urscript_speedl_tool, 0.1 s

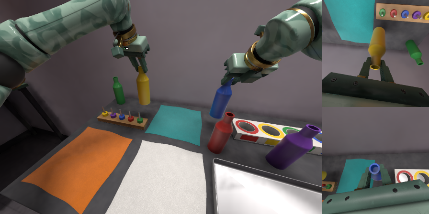R 251 146 381, 3 74 68, 100 0 -5, 26. L -81 121 459, 20 88 43, -91 0 41, 26. Base. Camera 1237, 0 57 82, 100 0 0

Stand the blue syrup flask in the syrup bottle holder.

speedl(in_tool([0.000, 0.000, 0.000, 0.00, 0.00, 0.00]), a=5) # right
rq_move(218) # right
speedl(in_tool([0.000, 0.000, 0.000, 0.00, 0.00, 0.00]), a=5) # left
rq_move(255) # left
set_base([-0.049, -0.176, -0.18])
